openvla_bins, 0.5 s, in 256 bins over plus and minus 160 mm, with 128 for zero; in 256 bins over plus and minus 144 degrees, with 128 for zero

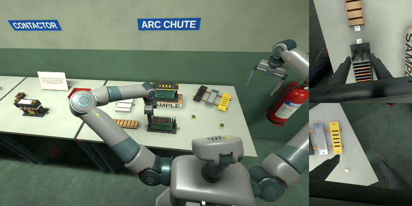R 647 -92 922, 6 68 73, 73 47 -49, 128. L -23 104 1022, 5 68 73, 13 -73 67, 60. Base. Camera 923, -6 -68 -73

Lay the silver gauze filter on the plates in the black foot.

128 128 128 128 128 128 255 109 84 92 128 128 128 119 128 128 128
